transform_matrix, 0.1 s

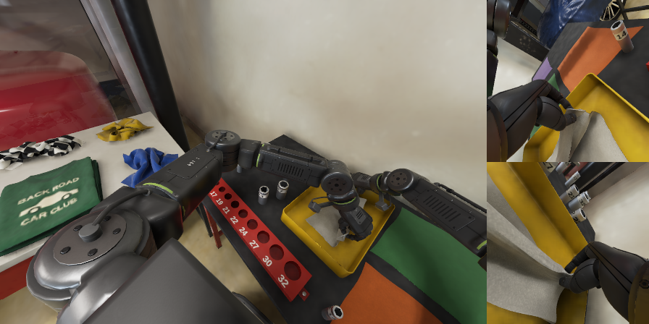R 675 -66 38, 25 -6 -97, 27 96 0, 0, tips 11 30 104, 14 42 105, 6 38 53, -9 36 47, -19 35 42. L 456 -78 88, 16 -5 -99, 26 96 -1, 0, tips 12 -32 103, 15 -45 104, 6 -38 52, -8 -36 47, -18 -35 43. Base. Head 36 44. Camera 121 48 565, 58 43 -69, 59 -81 0
right matrix: -0.931 0.271 0.246 0.675 0.263 0.963 -0.065 -0.066 -0.254 0.005 -0.967 0.038; gripper: 0.000; thumb: 0.011 0.030 0.104; index: 0.014 0.042 0.105; middle: 0.006 0.038 0.053; ring: -0.009 0.036 0.047; little: -0.019 0.035 0.042
left matrix: -0.951 0.263 0.163 0.456 0.258 0.965 -0.055 -0.078 -0.171 -0.010 -0.985 0.088; gripper: 0.000; thumb: 0.012 -0.032 0.103; index: 0.015 -0.045 0.104; middle: 0.006 -0.038 0.052; ring: -0.008 -0.036 0.047; little: -0.018 -0.035 0.043
base: 0.000 0.000 0.000
head: 0.631 0.762

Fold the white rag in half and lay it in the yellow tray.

right matrix: -0.931 0.270 0.244 0.676 0.262 0.963 -0.064 -0.066 -0.253 0.004 -0.968 0.038; thumb: 0.014 0.045 0.099; index: 0.016 0.029 0.099; little: -0.018 0.035 0.042
left matrix: -0.951 0.264 0.162 0.456 0.259 0.964 -0.056 -0.077 -0.171 -0.011 -0.985 0.088; thumb: 0.014 -0.043 0.099; index: 0.016 -0.033 0.099
